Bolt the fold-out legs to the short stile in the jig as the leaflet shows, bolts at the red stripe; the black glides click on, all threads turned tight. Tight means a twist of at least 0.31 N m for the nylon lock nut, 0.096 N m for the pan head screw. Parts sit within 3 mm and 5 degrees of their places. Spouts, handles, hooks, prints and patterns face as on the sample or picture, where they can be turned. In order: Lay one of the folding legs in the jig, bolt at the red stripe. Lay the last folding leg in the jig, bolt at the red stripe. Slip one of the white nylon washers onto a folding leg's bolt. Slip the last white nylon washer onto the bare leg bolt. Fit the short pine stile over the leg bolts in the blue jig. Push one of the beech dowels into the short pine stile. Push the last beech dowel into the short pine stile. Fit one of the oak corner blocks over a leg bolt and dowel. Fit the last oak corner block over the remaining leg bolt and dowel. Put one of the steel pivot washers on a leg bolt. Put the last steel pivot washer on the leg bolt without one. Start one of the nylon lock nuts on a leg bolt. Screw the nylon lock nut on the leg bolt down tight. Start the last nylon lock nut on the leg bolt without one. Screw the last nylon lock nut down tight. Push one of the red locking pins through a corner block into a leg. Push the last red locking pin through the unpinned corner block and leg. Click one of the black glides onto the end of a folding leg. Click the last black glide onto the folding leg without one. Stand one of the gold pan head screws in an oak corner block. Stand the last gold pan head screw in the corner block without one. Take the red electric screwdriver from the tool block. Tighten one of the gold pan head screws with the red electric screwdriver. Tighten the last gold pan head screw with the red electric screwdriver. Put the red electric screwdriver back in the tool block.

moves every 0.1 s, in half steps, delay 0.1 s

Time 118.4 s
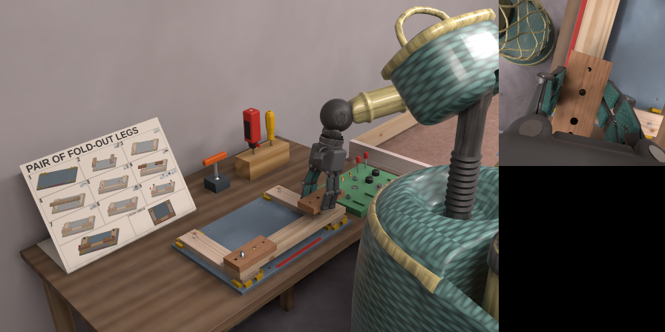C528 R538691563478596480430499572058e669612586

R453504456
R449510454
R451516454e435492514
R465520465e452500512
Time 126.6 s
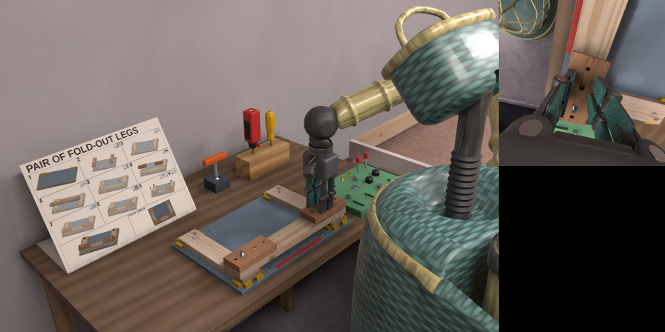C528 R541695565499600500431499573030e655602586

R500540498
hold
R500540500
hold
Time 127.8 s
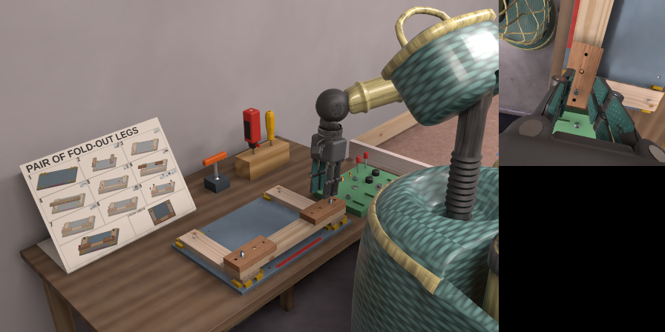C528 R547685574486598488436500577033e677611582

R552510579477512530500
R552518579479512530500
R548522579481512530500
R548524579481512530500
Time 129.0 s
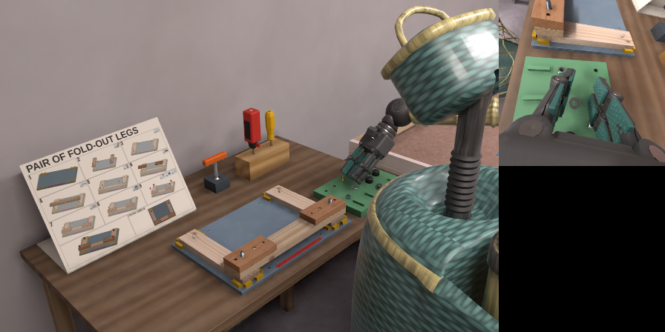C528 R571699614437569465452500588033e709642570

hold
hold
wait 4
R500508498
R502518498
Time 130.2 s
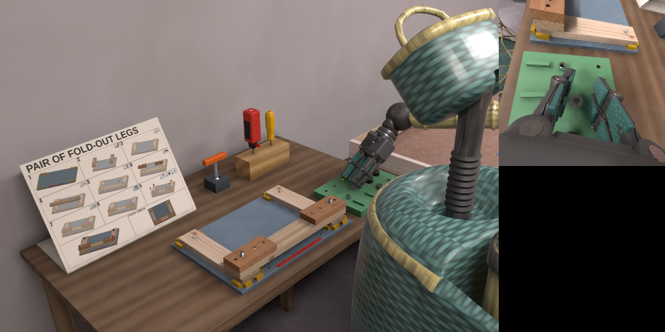C528 R572704613437570466452500588033e709643570

hold
hold
R500498500500500500482
hold
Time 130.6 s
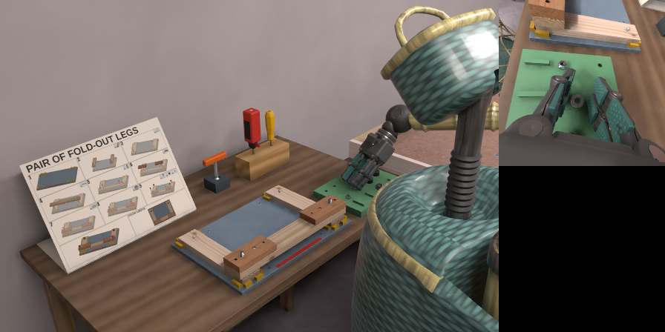C528 R572704613437570466452500588033e709643570

hold
hold
hold
hold
R498502500500500500518
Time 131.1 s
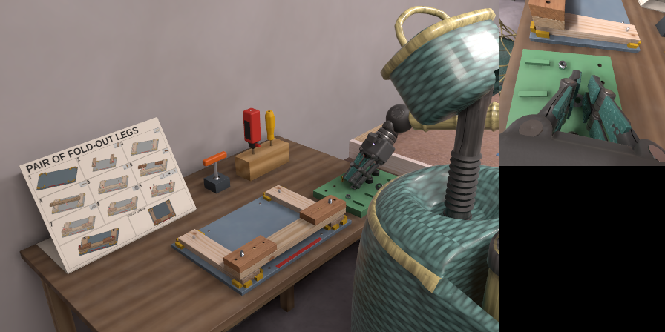C528 R572704613437570466452500588015e709643570

hold
R498502498
hold
hold
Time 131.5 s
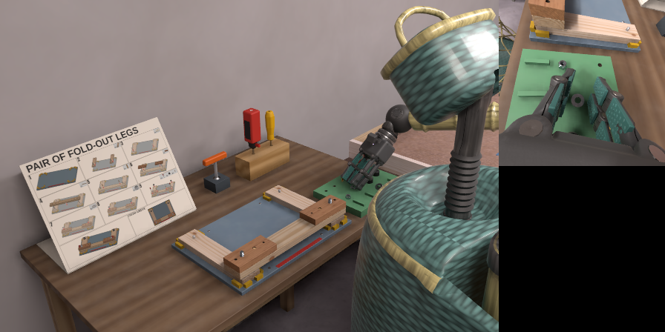C528 R572704613437570466452500588033e709643570

hold
R500488500
R500476500
R500474498
R498480498
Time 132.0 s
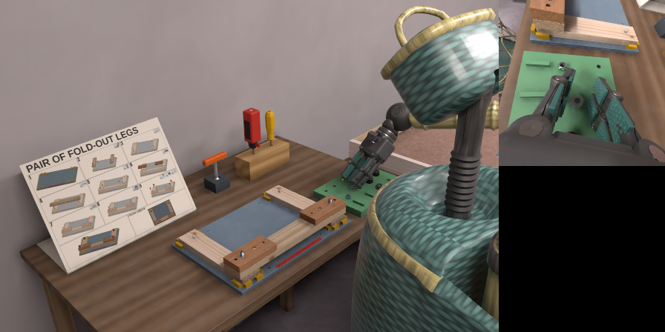C528 R572701613437569466452500588033e710642570

R498488500
hold
hold
hold
R500510500
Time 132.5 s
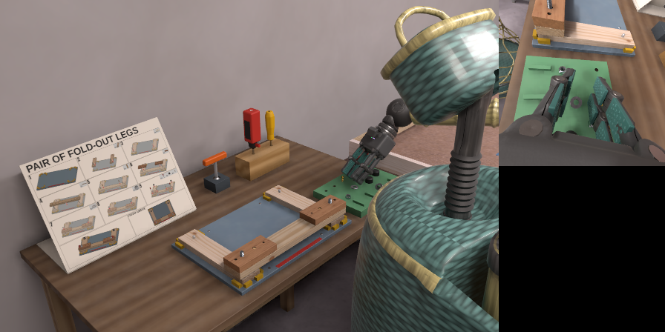C528 R572699613437570466452500588033e710642570

R498520500
R498524500
R498520500
R500514500
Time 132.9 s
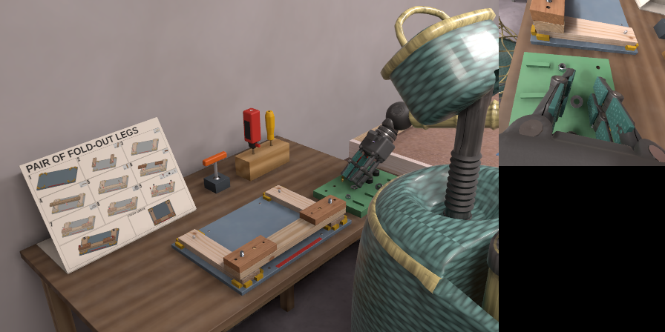C528 R572703614437569466452500588033e709643570

R500508500
hold
R500504500500500498482
hold
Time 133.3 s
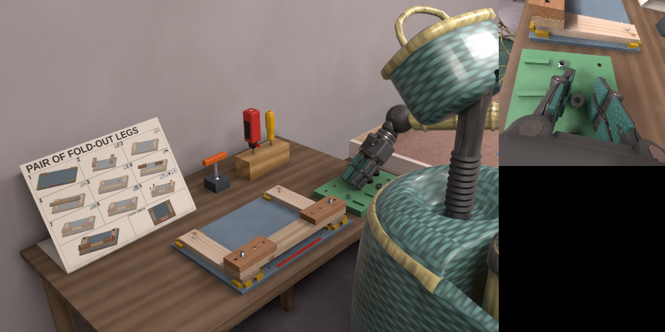C528 R572704614437570465452500588033e709643571

hold
hold
hold
R498504498500500500492
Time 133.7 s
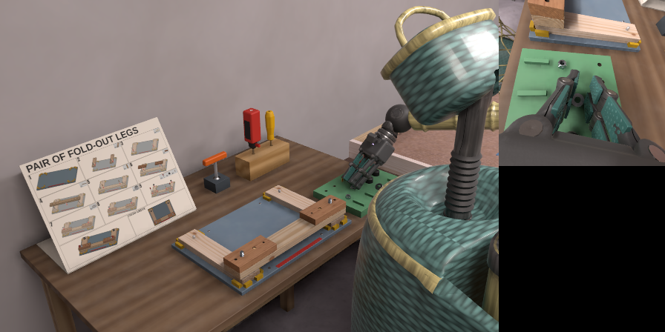C528 R572704614437570466452500588021e709643571

hold
hold
R498492498
R495480495
R477468484
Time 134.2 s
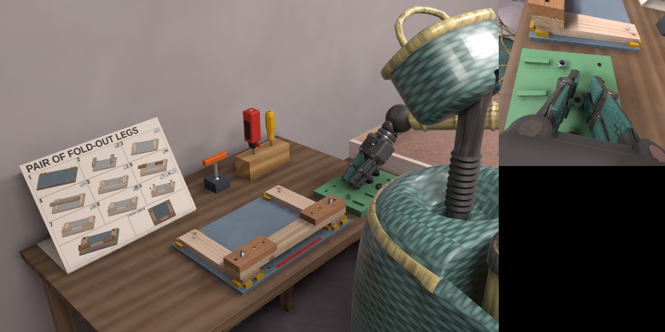C528 R572703614437570466452500588021e709642570

R453464471500500498500
R430466455
R418472446501500496500
R415478440e456478529
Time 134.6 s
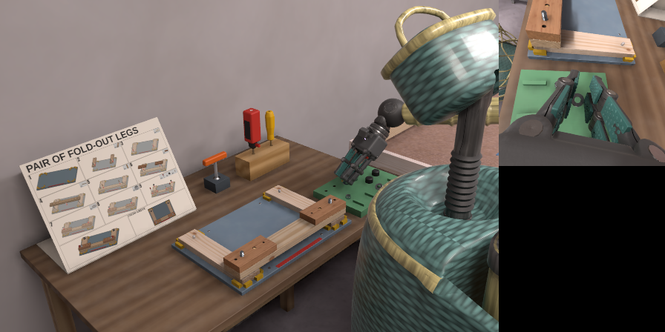C528 R561697606438571466452500588020e703638575

R416478438502500498500e457478527
R421482435502502498500
R421482431503500497500
R422482429
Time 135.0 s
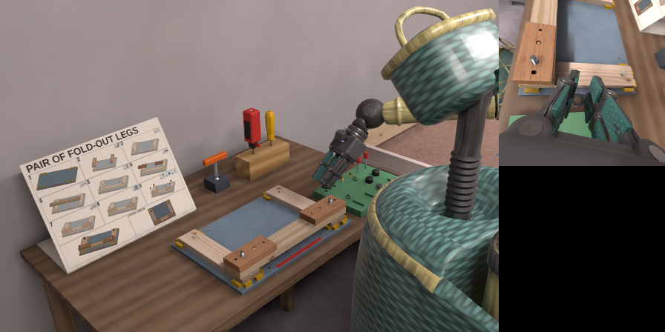C528 R543693593439572467452500588020e692632581

R422484427500500498500
R427486426500500498500
R429486424501500496500
R429486422
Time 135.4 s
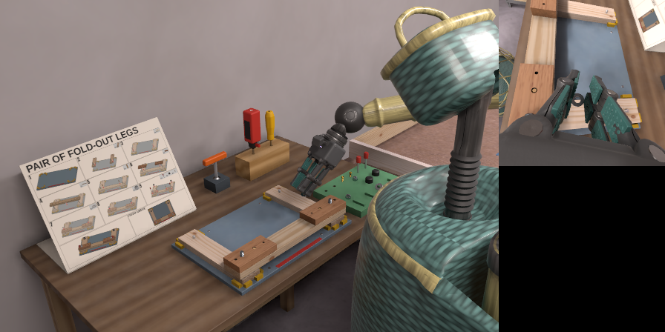C528 R527689577441574468452500588020e677623586

R432488419502500498500
R437488418502500498500
R437488416503500497500
R437488416
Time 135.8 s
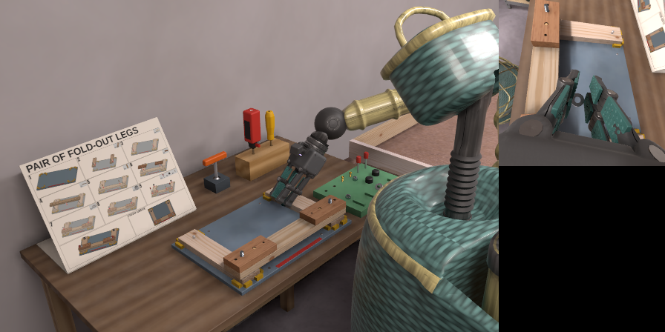C528 R513687560443576469452500588020e660612588

R440490412501500496500
R446490412
R449492410500500498500
R449492408502500498500e401422473
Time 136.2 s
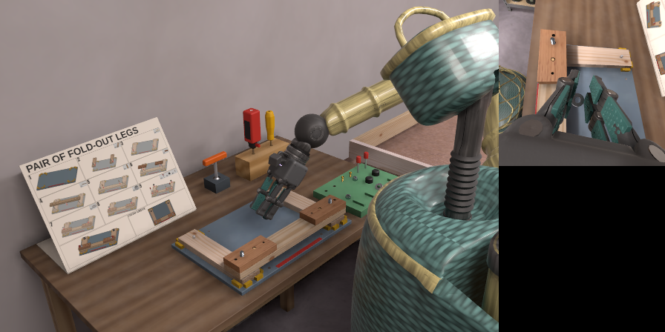C528 R501684541444577469452500588020e641599587

R451494409503500497500
R457498410
R463504420
R473510438500500500500
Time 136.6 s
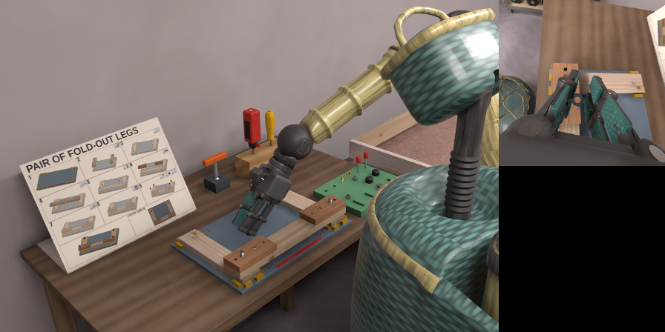C528 R491684521446579470452500588020e620583579

R483514459
R494510480
hold
hold
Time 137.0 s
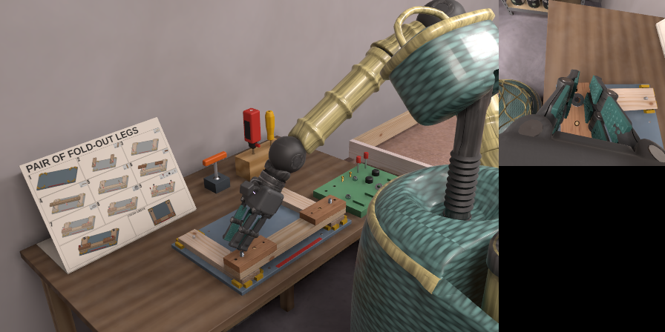C528 R488686514446579470452500588020e613578575

hold
R498504500
R498506500
R498510500
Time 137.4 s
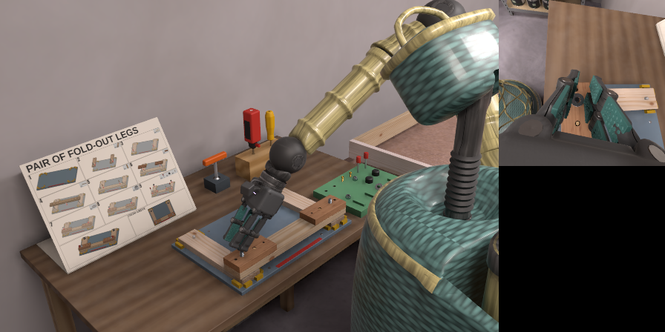C528 R488686514446579470452500588020e613579575

R500514500
R500518500
R500518500
hold
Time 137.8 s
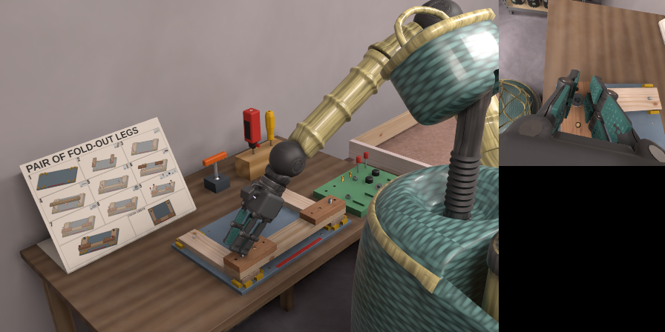C528 R488690514446579470452500588020e610578575

R500504500
hold
hold
hold
hold
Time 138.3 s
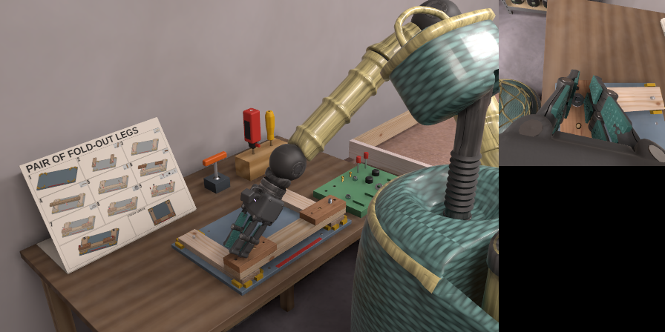C528 R488691514446579470452500588020e610578574

hold
hold
hold
R500500500502500500511
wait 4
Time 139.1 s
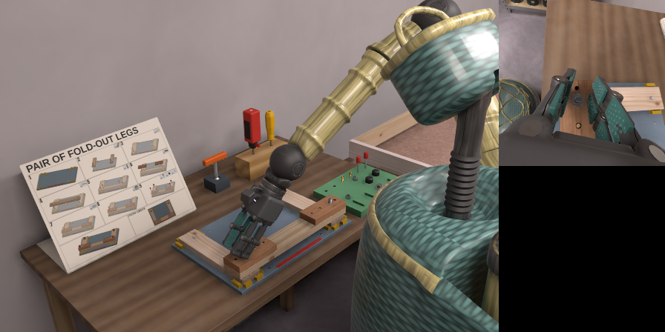C528 R488691514446579471452499588032e610577574

hold
R500488498
R506476501
R530472513500500498500
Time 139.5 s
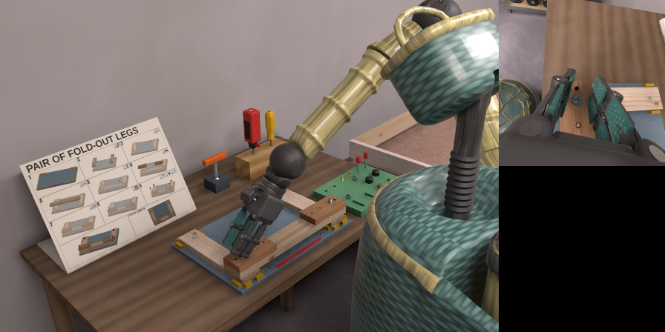C528 R488688514446579471452499588032e612578574

R556474525501500496500e583520521
R579482539501498494500e607530524
R590490547503496495500e619540525
R593496552503496495500e622546522
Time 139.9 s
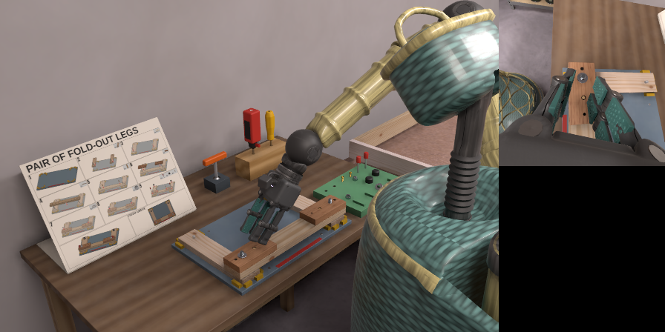C528 R503684522449581472451499587032e633583579

R594500556504496493500e622548513
R593504558504496491500e619550507
R591504562504496493500e615550498
R588504565504496493500
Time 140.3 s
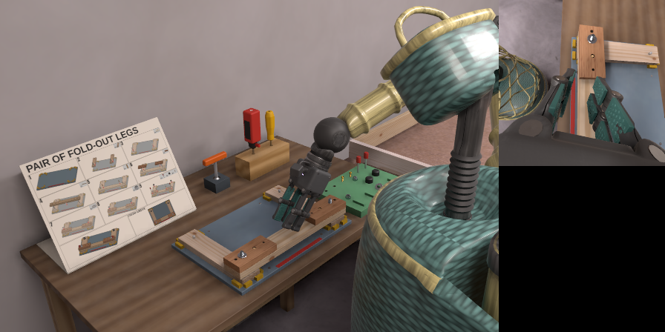C528 R523684535453584473449499586032e659594581

R586506565504496493500
R583506568504496491500
R582506572504496491500
R580506574504498493500
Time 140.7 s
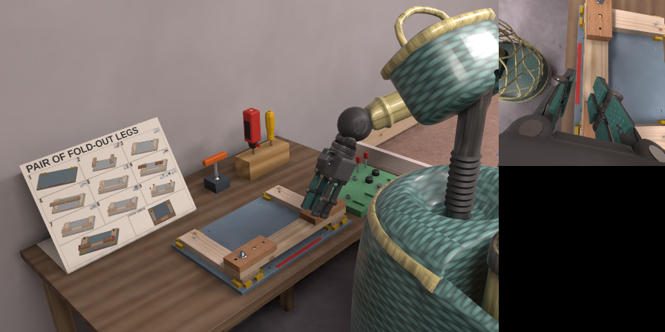C528 R541686550458587474447500585032e682605578

R579508575504498493500
R575508577504496493500
R572508580504496491500
R572508582506496491500
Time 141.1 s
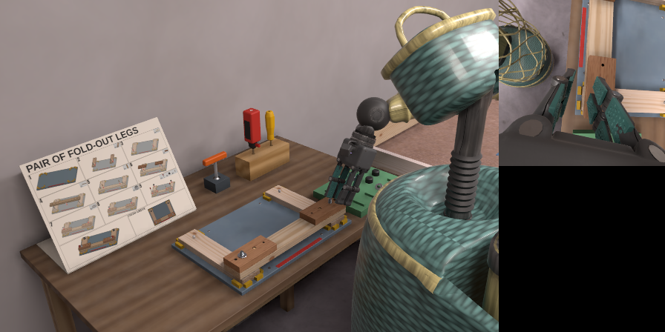C528 R558687566462589475445500583032e698615572

R571510584506496491500
R568512587506498493500
R564512588506498493500
R562512590506496491500
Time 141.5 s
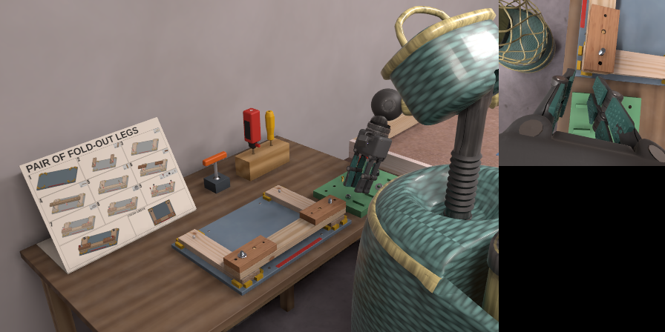C528 R572690585467592477443500582032e708623568

R560514589506496491500
R554518588504498493500
R547520581503498495500
R533522563
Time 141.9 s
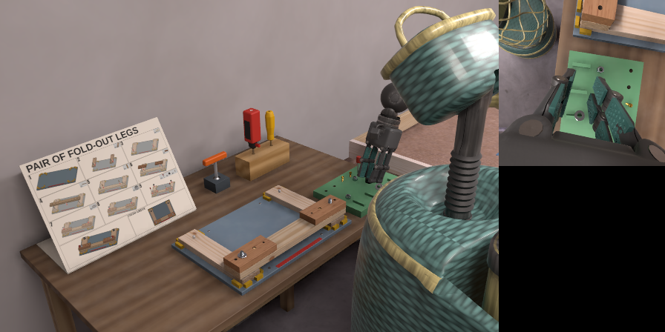C528 R584693603471593479441500581032e710626566

R519522541
R510514521
hold
hold
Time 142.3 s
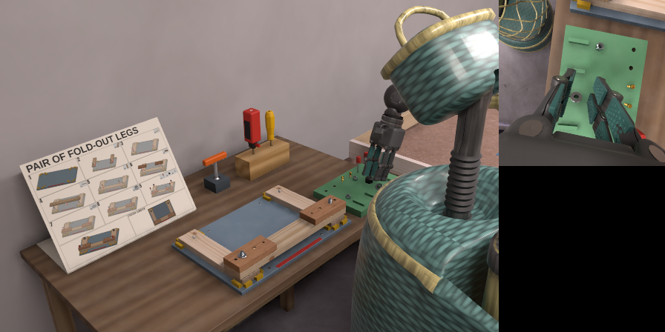C528 R587696609472594479441500581032e710627567

hold
hold
R500506498500494498500
R501512496500486498500
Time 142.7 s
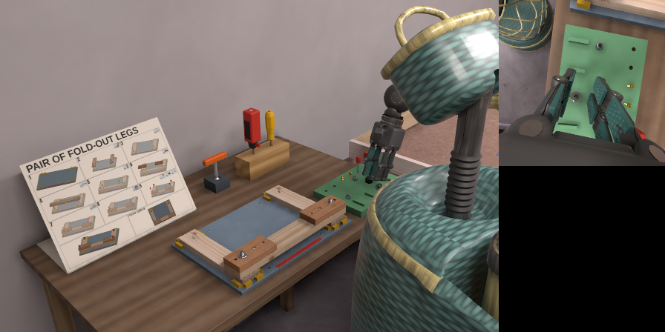C528 R587697608473594479440500580032e710627567

R499516496502482500500
R501516496502484500500
R500522498500490500500
R500528500
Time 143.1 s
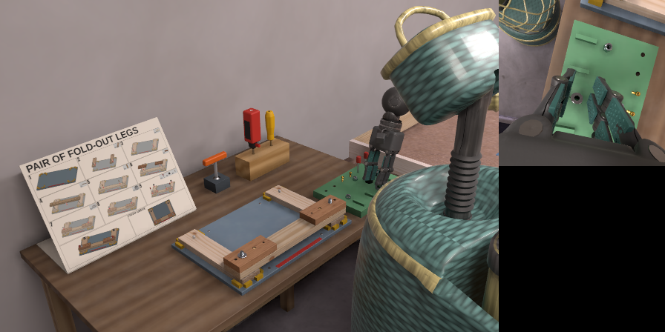C528 R587701608475594477431500573032e708627568

R498524500
R500512498
hold
R498500500
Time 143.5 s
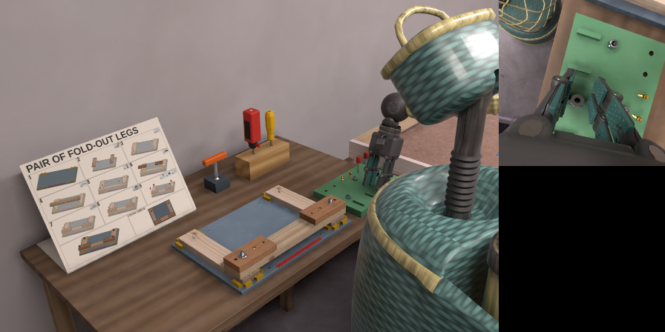C528 R587704608475594476431500572032e708628569

R498500500500500500483
hold
hold
hold
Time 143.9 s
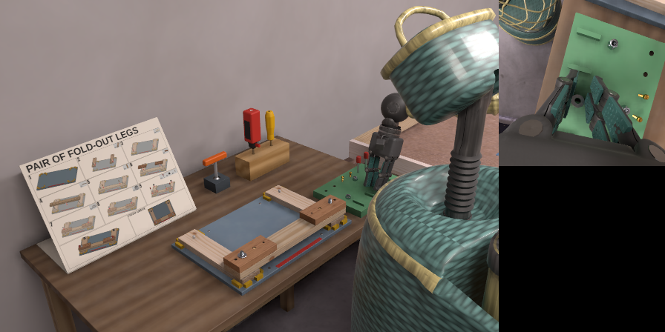C528 R587704608475594476431500572023e708628569

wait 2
R500488500
R497474497
R481458483495500505500
R463450465489500512500
